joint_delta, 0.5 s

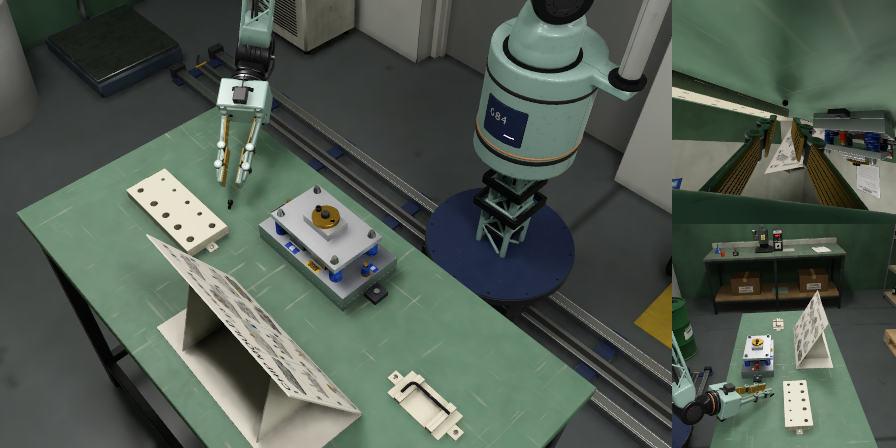R joints 43 62 108 92 67 11, 799 -292 62, 71 60 -37, -65 76 0, 31. Torso joints 167. Base. Camera 1390 741 1198, -44 -50 -75, -74 67 -1

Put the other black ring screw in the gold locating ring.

R486529461483499511497 B500500500
